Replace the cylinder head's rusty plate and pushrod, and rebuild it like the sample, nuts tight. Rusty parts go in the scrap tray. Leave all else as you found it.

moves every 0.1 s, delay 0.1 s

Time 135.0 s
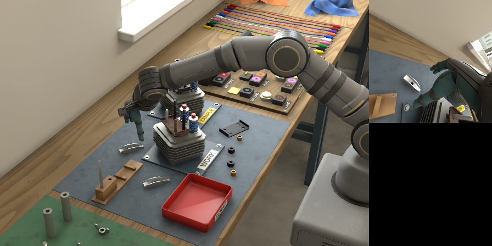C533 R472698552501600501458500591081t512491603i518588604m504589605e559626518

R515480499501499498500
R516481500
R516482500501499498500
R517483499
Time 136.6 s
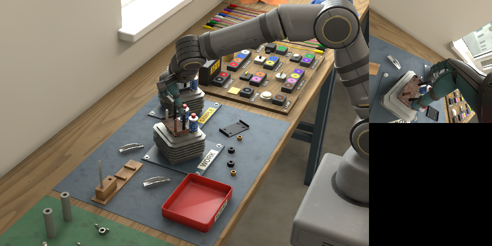C533 R496679549510599506454500589081t512490603i518589604m504589605e579607512

R501538500e489507507
R501537501
R500528501
R500516501
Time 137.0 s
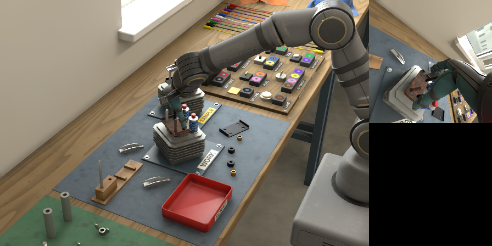C533 R497691549511599506454500589081t512490603i518589604m504589605e576609514

R500508500
hold
hold
hold
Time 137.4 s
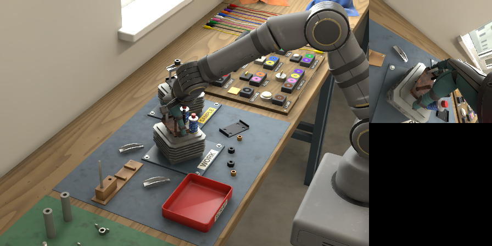C533 R497694549511599505454500589081t512490603i518589604m504589605e575610514

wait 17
Rt500508501i500493501m500496500
Rt500509501i500491501m500494500
Rt500508501i500492501m500494500
Rt500501501i500499501m500494501
Rt500507501i499494501m500498500
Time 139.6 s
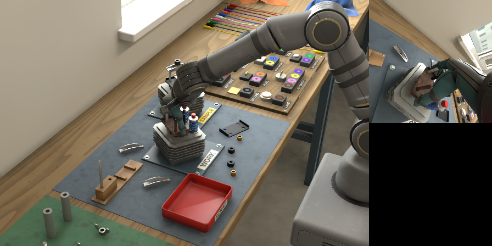C533 R497694549511599506454500589078t512494604i518584605m504584605e575610514

Rt501517502i499488502m500496501
Rt501526501i499483501m500493500
Rt501527500i500482501m500491500
R500498501
R500491501
R500482501
R500471500
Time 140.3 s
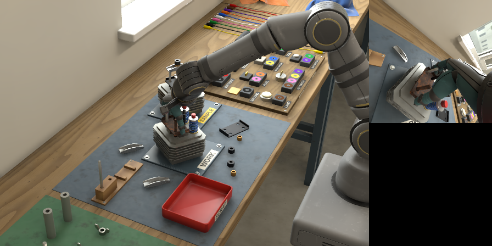C533 R497693549511599506454500589074t513496604i518583605m504584605e576609514

R500463501
R500458500
R501459499500501500500
R503465492500505500500
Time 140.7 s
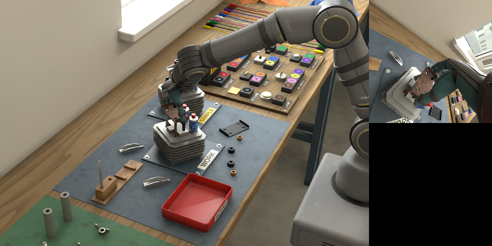C533 R497680549510599505454500589074t513496604i518583605m504584605e580606512

R505474482500510500500
R508489465500519500500
R510502453500526501500
R512515444500531501500
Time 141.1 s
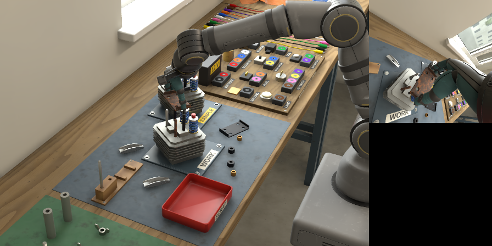C533 R499672542511599504467500595074t513496604i518583605m504584605e580606508

R513523443500532500500
R514530443499532499500
R513534445499531499500
R512538448499530499500
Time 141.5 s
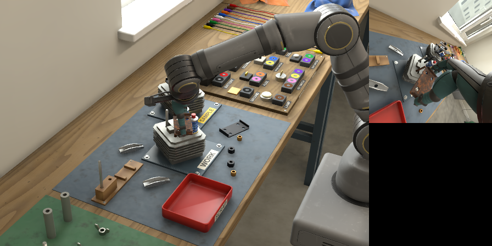C533 R503681521511599499505500600074t513496604i518583605m504584605e572610504

R512540451500528499500
R511543457500525499500
R509542464500520499500e475524492
R506535477499513499500
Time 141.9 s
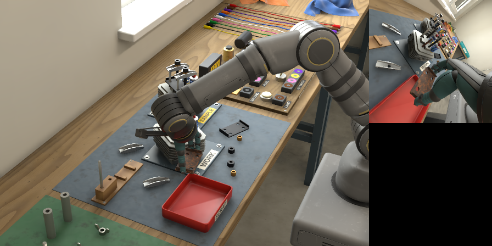C533 R506695504511599496537500593074t513496604i518583605m504584605e562618500

R503525488499507500500
R501514496
R500507499
hold
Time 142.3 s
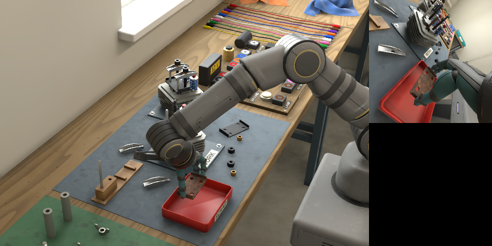C533 R507704499511599495545500589074t513496604i518583605m504584605e559621499

hold
R501499501500501500500
hold
hold
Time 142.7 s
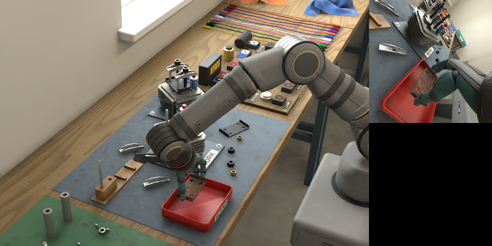C533 R507704499511599494546500589074t513496604i518583605m504584605e559621499

R500499501
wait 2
R500500501
R499505501500500499500
R498512501500501499500
R498520501
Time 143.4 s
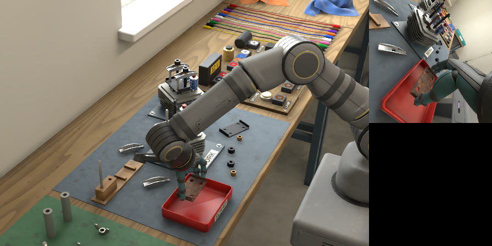C533 R507705499511599495546500589074t513496604i518583605m504584605e558623499

R499525501500501499500
R500523501
R500518501
R500509501
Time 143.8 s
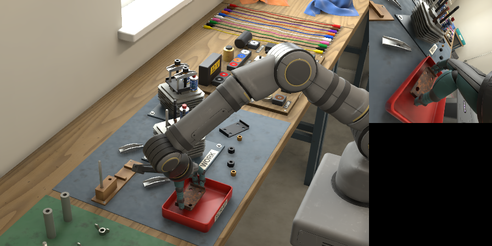C533 R506713499513599495547499588074t513496604i518583605m504584605e555627499

hold
hold
hold
Rt500513501i499491501m500496500
R500498501t499500500i500499500m500499500
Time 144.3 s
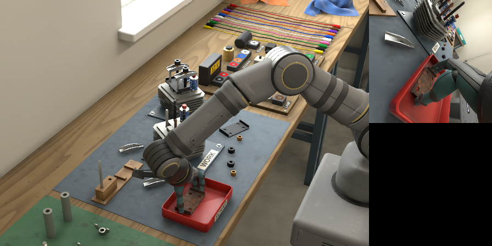C533 R506715499512599494547499588075t513496604i518583605m504584605e554627499

R500497501t500499500i500501500m500501500
R500495501t500498500i500501500m500501500
R501490501t500499500i500502500m500502500
R501484501t500498500i500502500m500503500
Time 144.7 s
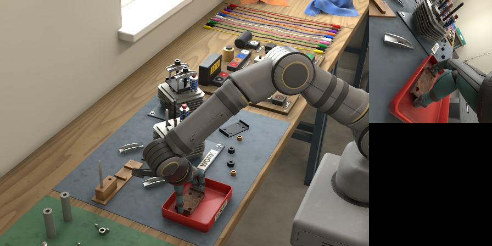C533 R506713499512599494547499588079t512493604i518585605m504585605e555627499

R501479501t500495499i500505499m500504500
R500479501t501496499
R500485500i500502500
hold
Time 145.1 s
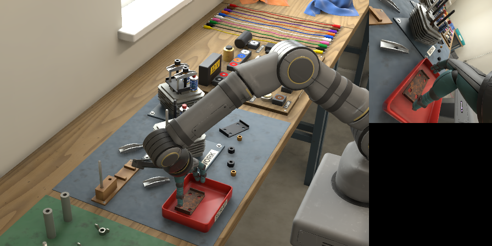C533 R506707499512599494547499588081t513489603i518590604m504589605e557624499

hold
hold
Rt500501500
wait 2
Ri499500500m499491500
Ri497499500m500471494
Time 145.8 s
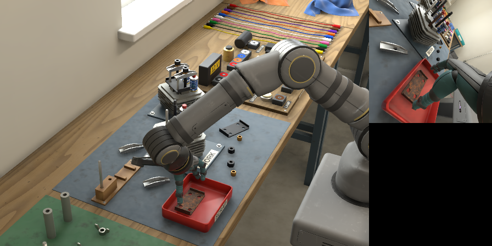C533 R506706499512599494547499588081t513490603i518590604m504588605e557624499

Ri496499500m501454476
Ri496500500m502459464
Rm503477468
Rm502494481
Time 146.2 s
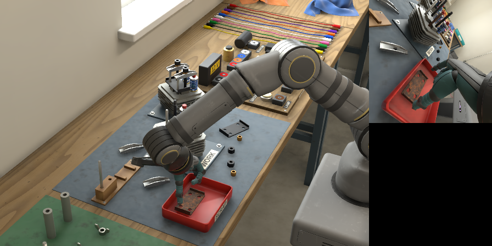C533 R506706499512599494547499588061t513490603i514589604m505539572e557624499

Rm500498491
Rm500499495
hold
hold
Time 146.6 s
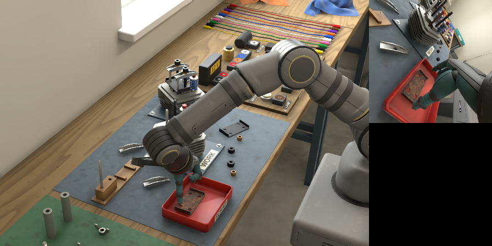C533 R506706499512599494547499588060t513490603i513588604m505537562e557624499

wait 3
R500492503500499500500t500507501i500495501
R499484506500498501500t500512497i500490497
R498475511499494501500t500516490i500488492
R497472516499491502500t500514488i500490489
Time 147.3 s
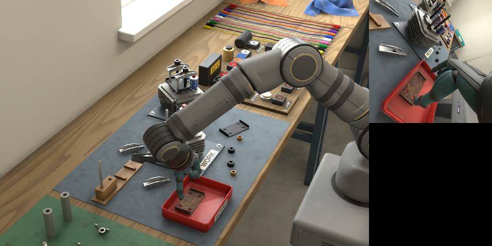C533 R506702501512599495545499589042t513502601i513576603m505537562e559621499

R496470521499487502500t500511490i500491488
R495471524500485503500t500511495i500490493
R495472526500483503500t501509498i501490497
R495474528499483503500t501510499i501491499
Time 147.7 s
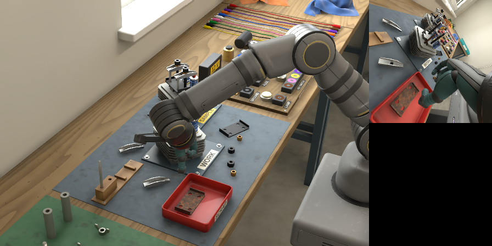C533 R505692508510599496529501596022t513516591i513564592m505537562e566615501

R495475529499482503500t501504500i500499500
R494476530499482503500t500502499i500497498m500500499
R493476530500481503500t499497500i500495500m499500500
R493478531500481503500t499500500i501495500m500500501
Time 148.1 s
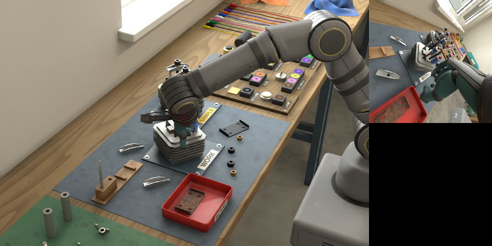C533 R503684518507600496507503600015t514520590i514559591m505537562e573609504

R494479532500480503500t500502500i500496501m500500501
R494481532500480503500t501504500
R494482533501479503500t501502500i500499500
R493484534501478503500t501504499i501494498m500500498
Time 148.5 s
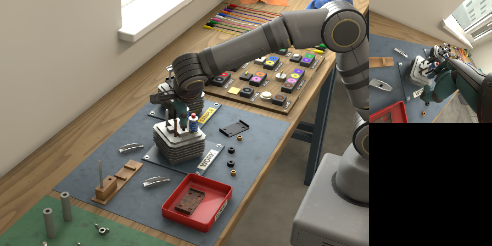C533 R501677529504600498483503598011t514522591i514556592m505537563e581605506

R493489535501478503500t500501500i500499500m500500499
R493495535501478503500t500502499i500498499
R494507527500483503500t500500501i500503501m500500501
R496518518500488502500
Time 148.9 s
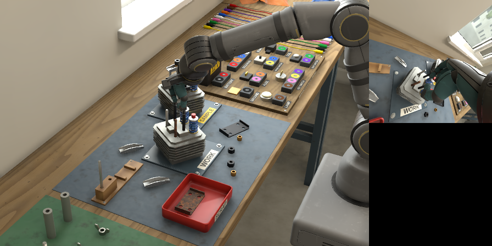C533 R498675541501600500458500591008t514524590i515554591m505536562e585604508

R498523509
R499522504
R500514502
R500508500
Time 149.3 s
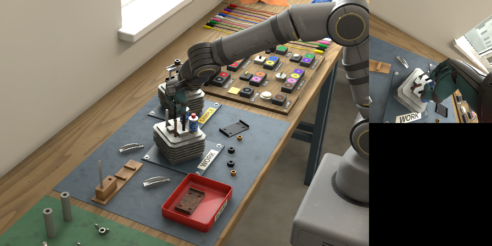C533 R498682543500600500454500589010t514524591i515556592m505536562e584604509

hold
hold
R500500501
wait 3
R500504501
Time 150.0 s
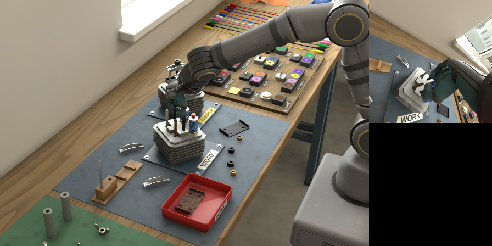C533 R498683543500600500454500589010t514524591i515556592m505536562e583605509

R501510500
R501517500e495503505
R500520500
R500519501
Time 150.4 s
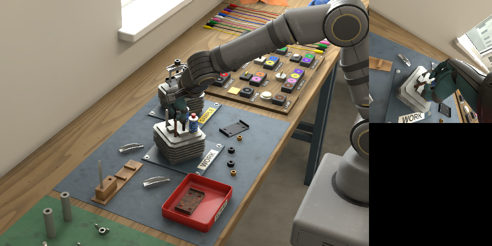C533 R498687543500600500454500589010t514524591i515556592m505536562e582605511

R500516501
R500509501
hold
hold
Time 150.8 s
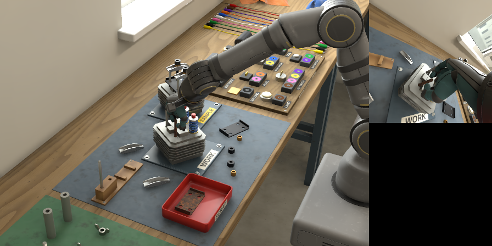C533 R498692543500600500454500589010t514524591i515556592m505536562e580606511

hold
Rt500505499i500495500
hold
Ri500495500
Rt500502500i500495500
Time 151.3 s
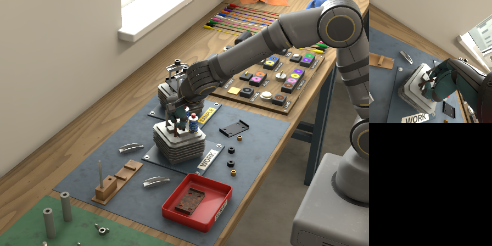C533 R498692543500600500454500589003t514528590i515551592m505536562e580606511

Ri501495500
Rt500501500i501495500
Rt500502500i501495499
Rt500501500i500497499
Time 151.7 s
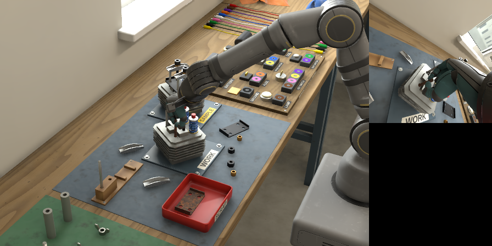C533 R498692543500600500454500589000t514529591i516546592m505536562e580606511

Rt500501499
Rt501504497i501496497m500500498
Rt501505497m500500497
Rt501506497i501494497
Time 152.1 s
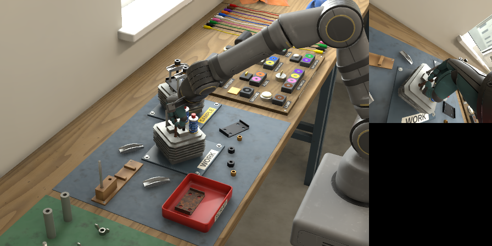C533 R498692543500600500454500589000t515530590i516545591m505537561e580606511

R500496500m500500497
R500488500m500500497
R500477500
R501466501t500504499i501495498m500500497
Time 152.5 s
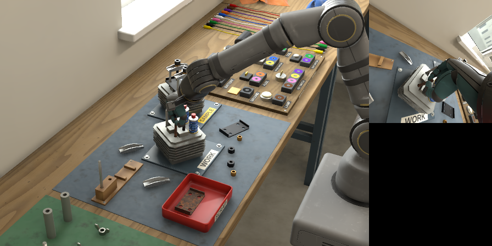C533 R498689543500600500454500589000t515530590i516545592m505537557e581606511

R501459501t500502499i500497498
R501457501
R500457500
R500457500i500498499
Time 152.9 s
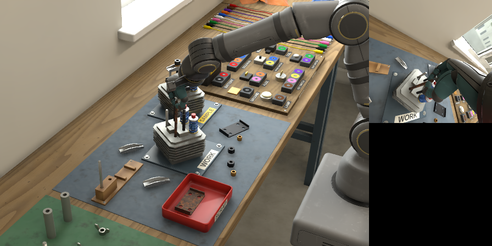C533 R498674543500600500454500589000t515529590i516545592m505537555e586603509

R499457500500498500500t500503499
R498458500500495500500i501497499
R497464496501486499500t501504499m500501500
R495473491502473498500
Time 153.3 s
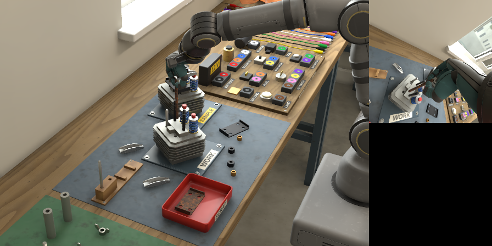C533 R497660543500600500449500586000t514530590i516545592m505537555e590602507

R494484486503461497500
R494493483503452496500i500496498
R495500481503447496500m500500499
R497504480503444495500t500505498i500495497
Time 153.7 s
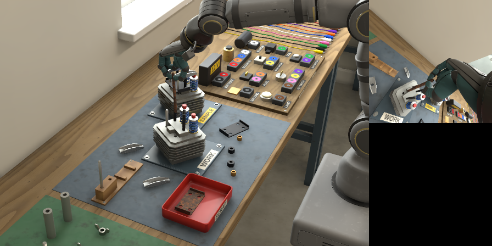C533 R495656537504600505413501549000t515530590i516545592m505537555e594601506

R500508480503444494500m500500498
R502511479503444493500t500506497i501494496
R504513479502444492500t501506497
R506514478501444491500
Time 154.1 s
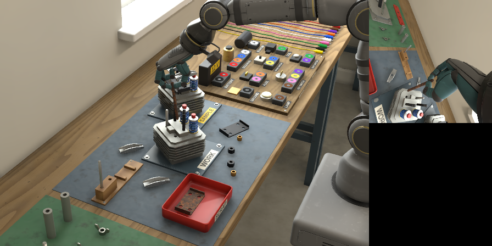C533 R496659529506599512402508484000t514530590i516545592m505537553e593601510

R507515478500444490500e480512527
R509516477500444489500e476515529
R511518477500445488500
R514518476500445487500
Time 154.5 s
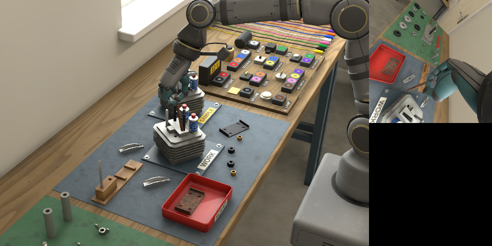C533 R499665521509598517434519427000t514530590i516545592m505537553e585606519

R516519476499445486500t501504498i501495497
R517520476499446486500t501503499i501497498
R519521476498446485500m500500501
R521522475498447484500i501496498m500500502
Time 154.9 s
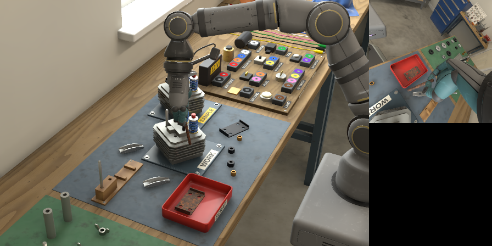C533 R504672513512597523497524403000t515530590i516545592m505537553e574614524

R523523474498447483500
R525524474498447482500t500504499
R527525474498448482500t500505498m500500499
R529526474497451482500i501495497
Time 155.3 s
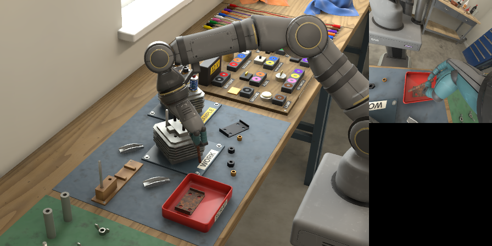C533 R512680504515594529560515421000t514530590i516545592m505537555e564622521

R526525478497459484500
R520521485498471488500t501505498m500500499
R512515492499483493500i500494496
R506509497t501506497
